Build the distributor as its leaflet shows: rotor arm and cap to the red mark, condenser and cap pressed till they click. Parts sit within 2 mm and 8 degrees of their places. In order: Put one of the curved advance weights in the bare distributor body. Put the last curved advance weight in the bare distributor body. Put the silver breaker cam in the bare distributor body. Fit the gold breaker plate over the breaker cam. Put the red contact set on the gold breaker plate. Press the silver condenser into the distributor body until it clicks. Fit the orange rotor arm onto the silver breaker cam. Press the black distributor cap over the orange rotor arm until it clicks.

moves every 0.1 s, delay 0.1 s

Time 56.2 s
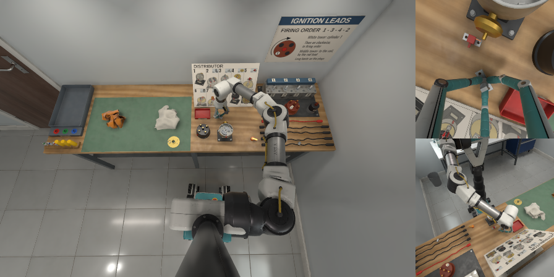C569 R517774401500600500400500509011t500488698i509505699m488507699e568665337

R499491499
R499485499m516489493
R499479498500499500500
R500468496500495500500
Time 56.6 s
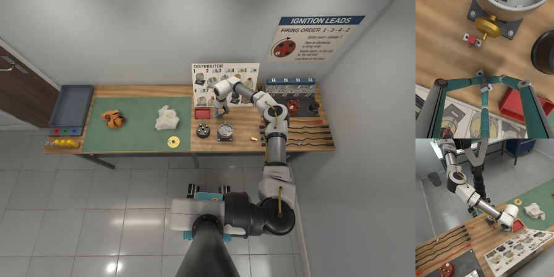C569 R517771401500600500400500509011t500488698i509505699m488507699e569663337

R501458493500491500500
R502446486500484500500
R505440477500479500500
R508440464499475500500
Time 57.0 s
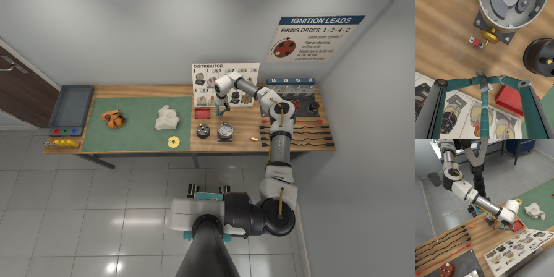C569 R517758398500600500400500497011t500488698i509505699m488507699e576653336

R511446453499472500500
R513459442499472500500e543466480
R515473436499473500500
R514487437499477500500
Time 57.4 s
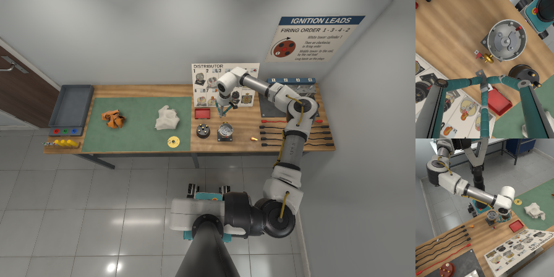C569 R521742384500600501405500468011t500488698i509505699m488507699e590641330

R513498444499482500500
R509507457499488500500m517488492
R506510471
R502508483
